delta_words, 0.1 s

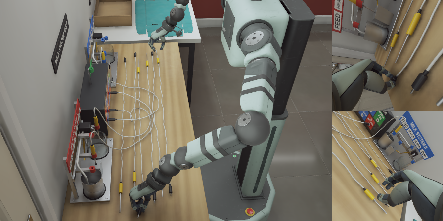R -34 958 1488, 1 100 3, -99 1 -13, 22, tips 13 22 105, 20 57 105, 5 56 105, -8 34 55. L -79 1025 619, -1 94 -33, 100 2 5, 0, tips 11 -30 104, 16 -47 106, 6 -37 55, -9 -33 50. Base. Camera 1039, 1 68 73, 100 -1 0

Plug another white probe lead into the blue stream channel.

R right 0 open 1t500500499i500501499m500500500r500500500 L right 1 down 2 away 1 tipaway 0 open 1t505481493i500515494r500501499 B500500500
